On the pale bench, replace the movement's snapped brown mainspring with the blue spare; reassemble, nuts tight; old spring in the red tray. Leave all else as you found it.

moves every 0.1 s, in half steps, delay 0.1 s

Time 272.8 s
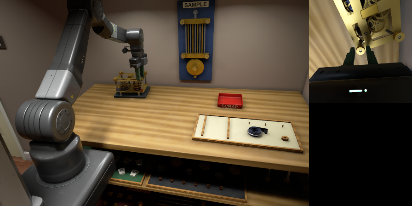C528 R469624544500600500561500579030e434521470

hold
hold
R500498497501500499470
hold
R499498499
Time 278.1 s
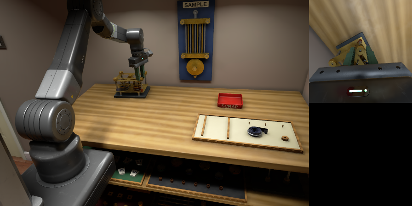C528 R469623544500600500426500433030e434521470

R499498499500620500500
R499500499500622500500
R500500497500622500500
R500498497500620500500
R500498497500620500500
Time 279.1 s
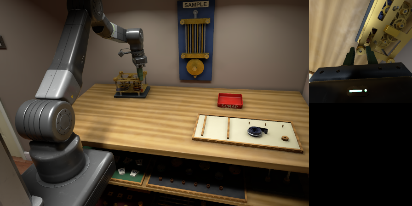C528 R469624544500600500494500600030e434521470

R501498499501620499500
R500498500501620499500
R499498499500620500500
R499498499500594500500
R500500497500548500500
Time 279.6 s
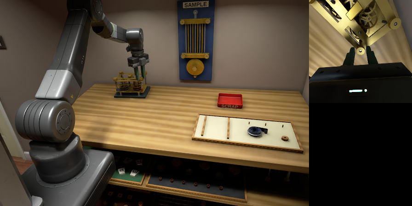C528 R469623544500600500586500551030e434521470

hold
hold
R499498499
R499498499500500500470
hold
hold
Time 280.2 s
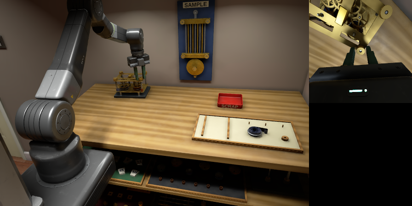C528 R469624544500600500592500540030e434521470

hold
hold
hold
R500498497500472500500
R500498497500424500500
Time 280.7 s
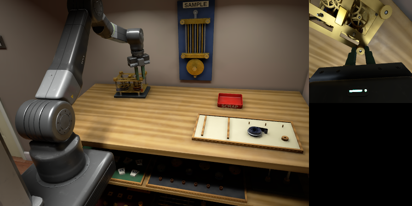C528 R469624544500600500588500547022e434521470

R500498497500392500500
R499498499500382500500
R499496499501380501500
R499496499501378501500
R500496497500378500500
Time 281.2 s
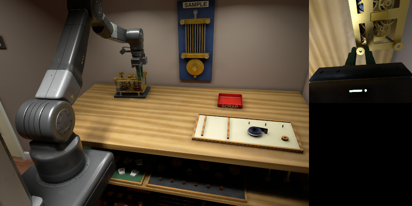C528 R469624544500600500501500600022e434521470

R500496497500380500500
R499496499500380500500
R499496499500380500500
R499496499500378500500
R499496499500378500500
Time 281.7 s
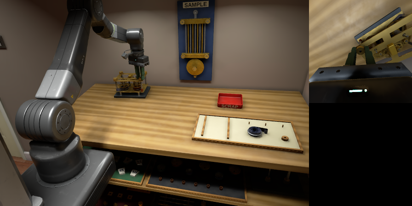C528 R469623544500600500411500545022e434521470

R499496499500380500500
R499496499500380500500
R499494499500378500500
R499494499500378500500
R499494499500380500500
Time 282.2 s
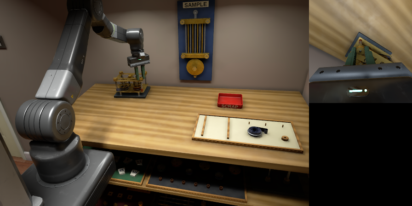C528 R469623544500600500421500439022e434521470

R499494499500380500500
R499494499500380500500
R499494499500380500500
R499494499500378500500
R499494499500378500500
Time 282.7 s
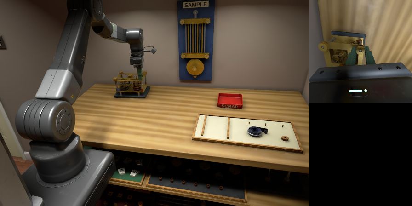C528 R469623544500600500520500402022e434521470

R499494499500380500500
R499496496500380500500
R500500497500406500500
R500500497500454500500
R500500497500488500500
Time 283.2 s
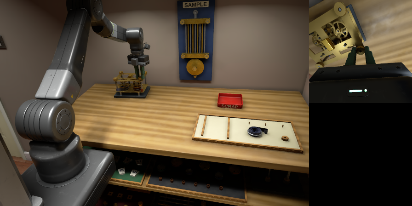C528 R469623544500600500588500453022e434520469

hold
R499498499500500500500
R499492499
R499484499
R501474490500506500500
R506468475500516500500
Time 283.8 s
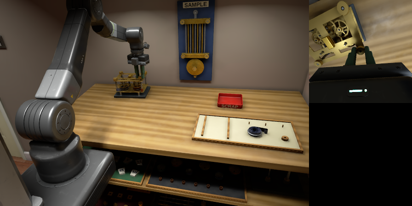C528 R469621544500600500588500453022e434519468

R512470460500540500500
R514480449500574500500
R516496445500596500500
R516506451500604500500
R513512456500606500500
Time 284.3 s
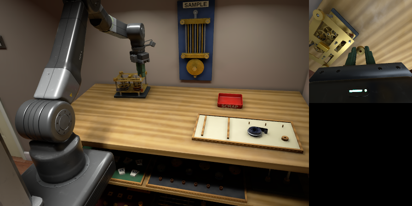C528 R473616532500600500547500412022e435511460

R510518459500606500500
R510524462500606500500
R509528466500606500500
R507534470500606500500
R507536473500606500500
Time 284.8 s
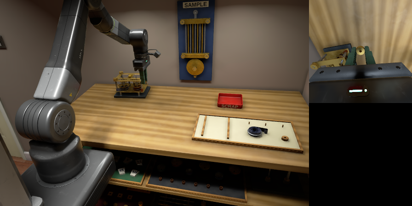C528 R476623523500600500452501412022e437509458

R506538477500606500500
R504540482500606500500
R504546484500604500500
R504556484500600500500
R501566487500578500500
